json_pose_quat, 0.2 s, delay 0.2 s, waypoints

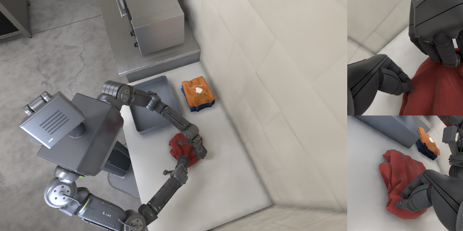R 410 100 41, 1 0 -100, -13 99 0, 2, tips 12 28 106, 16 43 106, 2 43 106, -11 41 103, -23 41 92. L 494 170 40, 7 -5 -100, -79 61 -9, 0, tips 12 -31 105, 16 -43 105, 2 -40 106, -11 -38 102, -24 -40 92. Base. Camera 490 -78 1208, -18 35 -92, 93 35 -5
{"right": {"position": [0.410, 0.100, 0.041], "rotation": [0.004, -0.066, 0.998, 0.000], "gripper": 0.002, "thumb": [0.012, 0.028, 0.106], "index": [0.016, 0.043, 0.106], "middle": [0.002, 0.043, 0.106], "ring": [-0.011, 0.041, 0.103], "little": [-0.023, 0.041, 0.092]}, "left": {"position": [0.494, 0.170, 0.040], "rotation": [0.020, -0.438, 0.898, -0.038], "gripper": 0.000, "thumb": [0.012, -0.031, 0.105], "index": [0.016, -0.043, 0.105], "middle": [0.002, -0.040, 0.106], "ring": [-0.011, -0.038, 0.102], "little": [-0.024, -0.040, 0.092]}, "base": [0.000, 0.000, 0.000]}

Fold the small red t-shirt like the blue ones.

{"right": {"position": [0.410, 0.100, 0.040], "gripper": 0.040, "thumb": [0.013, 0.012, 0.104], "index": [0.018, 0.068, 0.105], "middle": [0.003, 0.066, 0.105], "ring": [-0.010, 0.065, 0.102], "little": [-0.023, 0.065, 0.092]}, "left": {"position": [0.494, 0.170, 0.041], "gripper": 0.038, "thumb": [0.013, -0.013, 0.104], "index": [0.018, -0.066, 0.105], "middle": [0.004, -0.063, 0.105], "ring": [-0.012, -0.063, 0.102], "little": [-0.024, -0.066, 0.092]}}
